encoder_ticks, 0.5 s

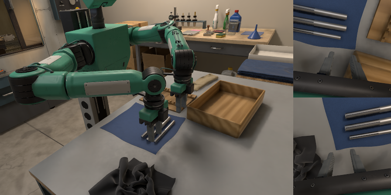R joints 100 61 -100 94 -86 89 -141, 604 -407 73, -1 -1 -100, 11 99 -1, 37. L joints 102 -18 -107 46 112 -83 55, 632 -215 85, 0 -1 -100, 11 99 -1, 37. Torso joints 502. Base. Camera 858 -877 514, -45 76 -48, 87 48 -6
3182,2738,912,3121,1072,3059,449,37,3203,1838,836,2573,3324,1106,2676,37,502,0,0,2048

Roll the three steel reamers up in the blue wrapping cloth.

3161,2726,880,3102,1064,3008,442,37,3165,1830,801,2560,3319,1144,2667,37,500,0,0,2048
